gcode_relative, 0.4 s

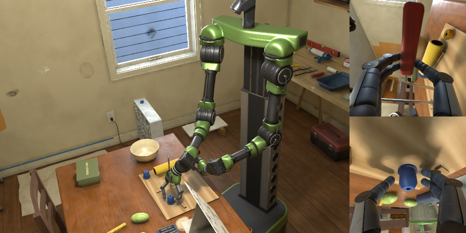R 650 -21 797, 41 19 -89, -41 91 0, 55, tips 0 -37 146, 12 36 146, -12 36 146. L 426 -105 894, 2 -100 3, 0 -3 -100, 24, tips 0 21 144, 12 -20 146, -12 -20 146. Base. Camera 1495 1147 2166, -54 -67 -51, -75 66 -8

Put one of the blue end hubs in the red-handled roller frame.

T1 G91 G1 X0.0 Y0.0 Z0.0 A0.0 B0.0 C0.0 S26.4
T1 M100 (thumb) 0.0 12.1 0.0
T1 M100 (index) 0.0 -11.8 0.0
T1 M100 (middle) 0.0 -11.8 0.0
T2 G91 G1 X0.0 Y0.0 Z0.0 A0.0 B0.0 C0.0 S8.9
